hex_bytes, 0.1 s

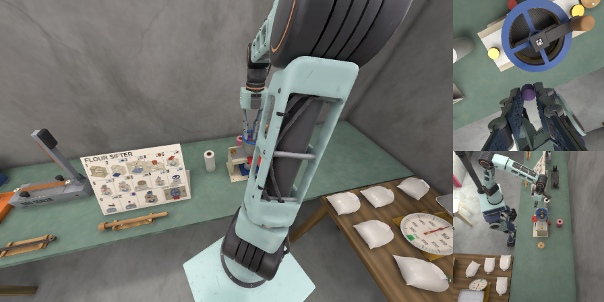R 99 413 488, 0 99 -16, 100 0 3, 19. Base. Camera 728, 0 73 69, 100 0 0

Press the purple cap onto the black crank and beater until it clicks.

88C85D742800800800F04800800800
